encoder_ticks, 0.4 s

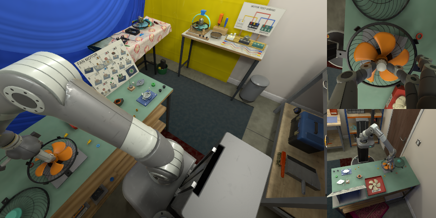R joints -21 35 17 92 -29 65 9, 551 324 130, 0 0 -100, 96 26 0, 26, tips 0 -26 176, 30 100 174, 0 24 178, -30 100 173. Torso joints 717. Base. Camera -14 100 777, 37 -46 -81, -78 -63 0
1808,2441,2240,3096,1717,2785,2150,26,0,-26,176,30,100,174,0,24,178,-30,100,173,717,0,0,2048

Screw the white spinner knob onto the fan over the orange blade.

1715,2431,2115,3096,1804,2777,2661,12,0,-22,175,30,100,174,0,16,175,-30,100,173,717,0,0,2048
